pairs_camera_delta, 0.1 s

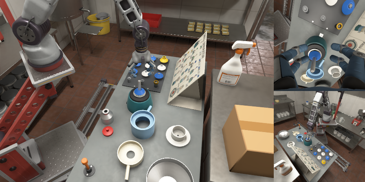R 26 -95 1028, 3 71 71, 99 -13 9, 58, tips 18 -36 137, 18 38 138, -18 37 138, -18 -37 138. Base. Camera 1625, -3 -70 -71

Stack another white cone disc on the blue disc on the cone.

position x=+9 y=-22 z=+51 rotation rx=+0.0 ry=-4.9 rz=-5.1 grip=+1 thumb thumb_x=+1 thumb_y=-1 thumb_z=+0 index index_x=+0 index_y=+0 index_z=+0 middle middle_x=+0 middle_y=+0 middle_z=+0 ring ring_x=+0 ring_y=+0 ring_z=+1 | base forward=+0 left=+0 turn_left=+0.0
